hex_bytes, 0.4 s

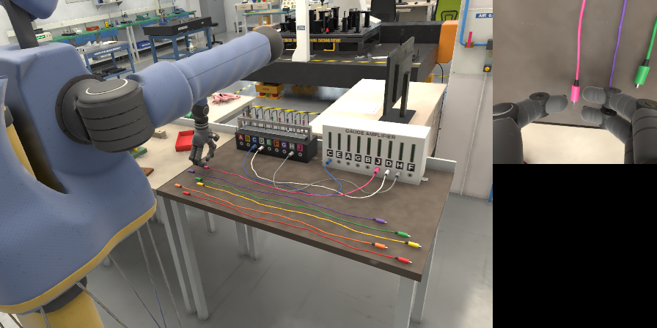R -268 746 1468, -8 99 6, -52 1 -85, 18, tips 0 -21 158, 15 19 160, -15 19 160. Base. Camera 779, -5 47 88, 99 10 0

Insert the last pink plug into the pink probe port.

87380C9387F681E7E4E428008098078007EC7F28007EC7F2800800800
